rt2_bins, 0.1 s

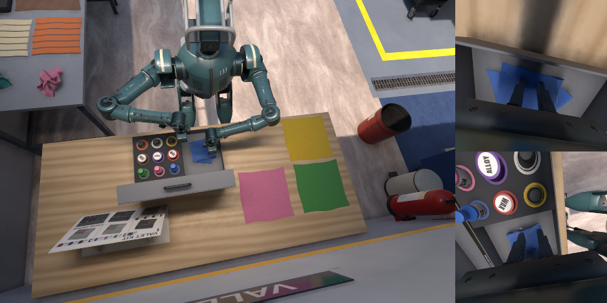R 349 -171 153, 0 0 -100, -100 0 0, 24. L 384 -26 22, 1 0 -100, 100 0 1, 24. Base. Camera 810 -123 1287, -30 14 -94, 16 98 10

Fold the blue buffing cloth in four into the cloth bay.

0 128 128 128 128 128 128 199 128 128 130 128 128 128 199 128 128 128
